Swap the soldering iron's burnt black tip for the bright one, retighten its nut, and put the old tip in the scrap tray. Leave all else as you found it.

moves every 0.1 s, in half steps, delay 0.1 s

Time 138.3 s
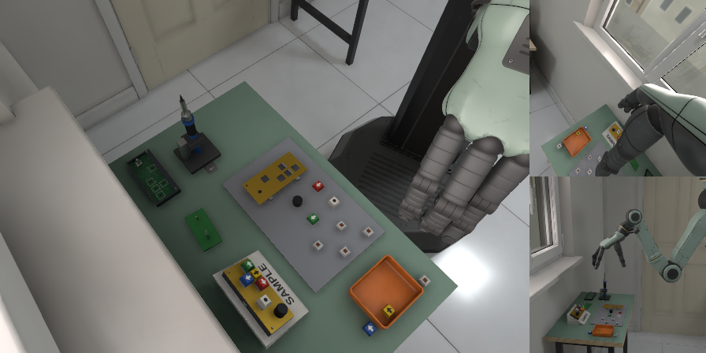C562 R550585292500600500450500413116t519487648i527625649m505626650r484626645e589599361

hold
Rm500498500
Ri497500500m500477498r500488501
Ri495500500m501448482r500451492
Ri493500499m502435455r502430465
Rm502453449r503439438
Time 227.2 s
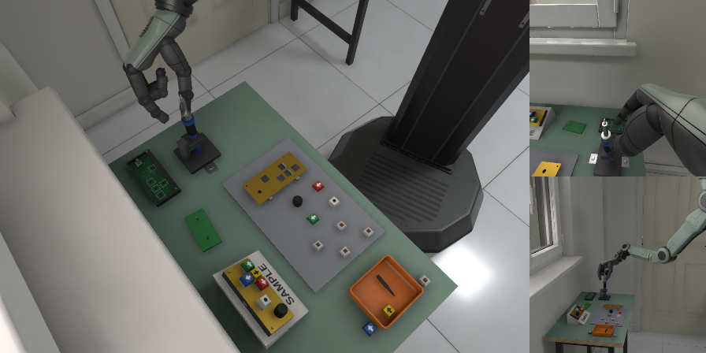C562 R457638354525583450411499454010t514535648i521577650m508552590r487549580e554589401

R535510467t514499502
R562508501t519508501
R549504531t508507500
R513500539t500502500
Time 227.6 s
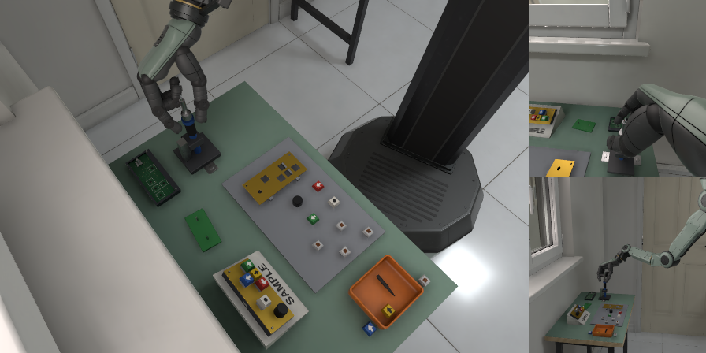C562 R466639350525583451411499454013t523534649i521578650m508553590r487549580e564596400

R486498547t496500500
R480500555
R466502540i499490499
R446500500i500488499
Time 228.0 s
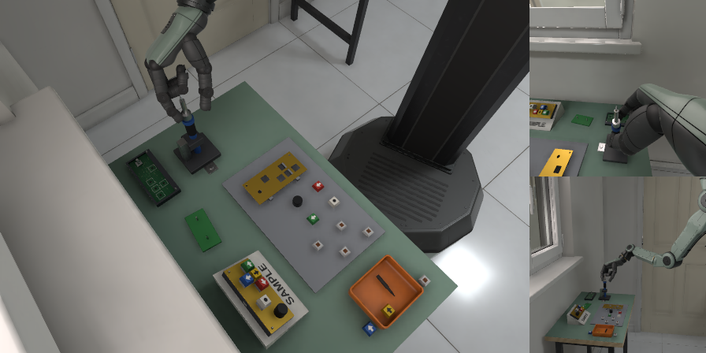C562 R463639359525583450411499454014t520535649i520582651m508552590r487549580e559593404

R439496471i500497500
R462498472
Ri500502500
hold
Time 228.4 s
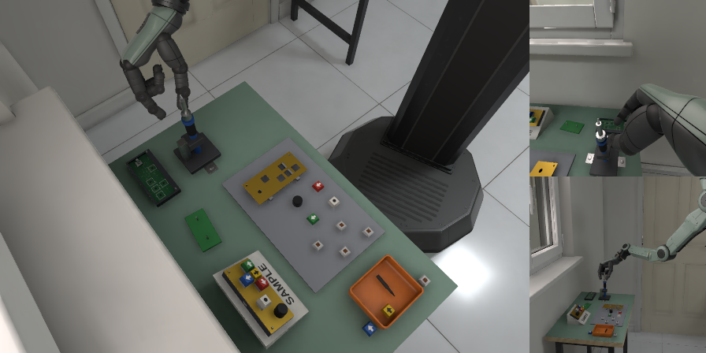C562 R453639356525583450411499454011t520534649i521576650m508552590r487549580e550586402

hold
hold
hold
R497504497
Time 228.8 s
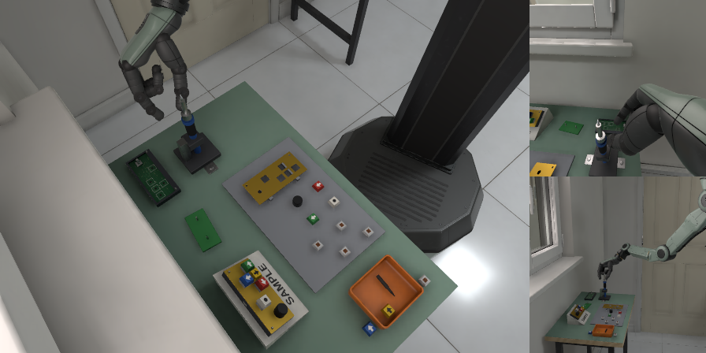C562 R454638356525583450411499454012t520534649i521577650m508552590r487549580e550586402

hold
hold
R506498498
R524500482
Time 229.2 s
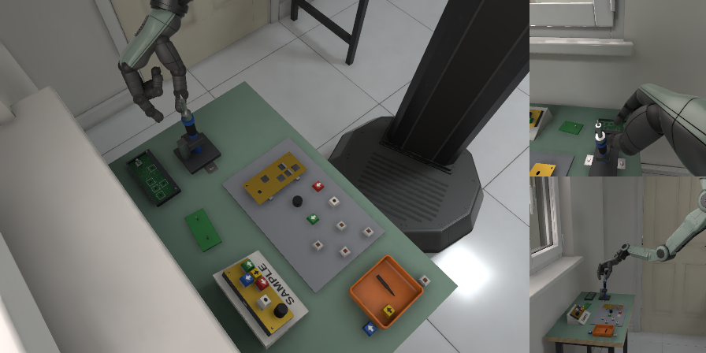C562 R453639356525583450411499454012t520534649i521578650m508552590r487549580e550586402

R542502463
R533504450
R520510445t509495502
R543514470t515495503
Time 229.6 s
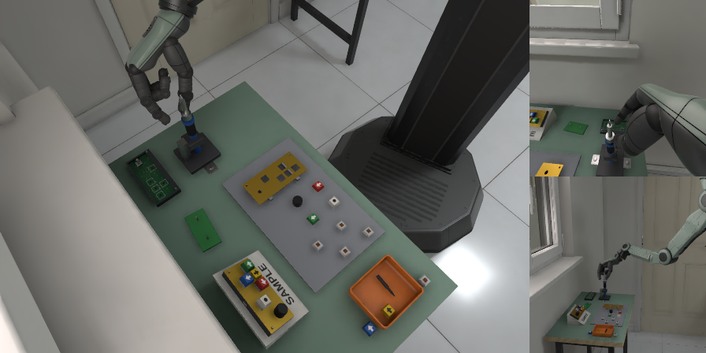C562 R457637352523584450411498455009t505537646i521578650m508552590r487549580e555590399

R576518502
R559516515t522498503
R504500531t506501500
R479498548t499501500
